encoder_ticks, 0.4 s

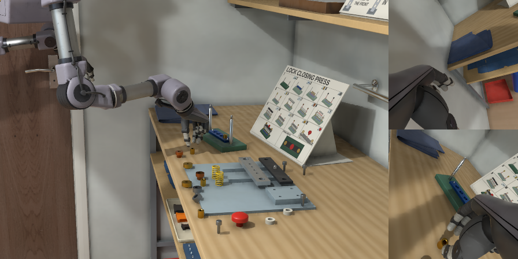R joints -5 12 99 25 -57 -22, 457 -298 47, 4 1 -100, 94 34 4, 25, tips 15 27 125, 22 67 125, 5 67 125, -11 40 66, -27 38 60. L joints -34 33 137 11 -63 26, 320 340 175, 0 0 -100, -100 0 0, 96, tips 15 12 123, 26 -105 124, 5 -106 125, -16 -106 122, -40 -102 103. Torso joints 605. Base. Camera -569 -1768 589, 55 79 -27, 82 -57 1
1996,2182,3174,2337,1399,1799,25,15,27,125,22,67,125,5,67,125,-11,40,66,-27,38,60,1662,2422,3605,2178,1326,2346,96,15,12,123,26,-105,124,5,-106,125,-16,-106,122,-40,-102,103,605,0,0,2048

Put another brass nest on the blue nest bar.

2000,2173,3150,2326,1414,1794,25,15,27,125,22,67,125,5,67,125,-12,41,66,-27,38,60,1662,2422,3605,2177,1326,2347,96,15,12,123,26,-105,124,5,-106,125,-16,-106,122,-40,-102,103,605,0,0,2048
